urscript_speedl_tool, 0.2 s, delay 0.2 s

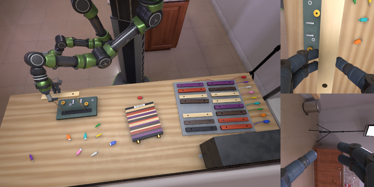R -769 955 804, -90 26 -36, -24 -97 -10, 34, tips 0 -26 146, 12 25 146, -12 25 146. L -480 785 407, 2 100 -2, 10 -2 -99, 22, tips 0 20 144, 12 -20 146, -12 -19 146. Base. Camera 1923, 0 88 47, 100 0 0

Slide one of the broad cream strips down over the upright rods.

speedl(in_tool([0.000, 0.000, 0.000, 0.00, 0.00, 0.00]), a=5) # right
rq_move(186) # right
set_thumb([0.000, 0.000, 0.000]) # right
set_index([0.000, 0.000, 0.000]) # right
set_middle([0.000, 0.000, 0.000]) # right
speedl(in_tool([0.000, -0.001, 0.011, 0.00, 0.00, 0.00]), a=5) # left
rq_move(240) # left
set_thumb([0.000, 0.000, 0.000]) # left
set_index([0.000, 0.000, 0.000]) # left
set_middle([0.000, 0.000, 0.000]) # left
set_base([0.000, 0.000, 0.00])
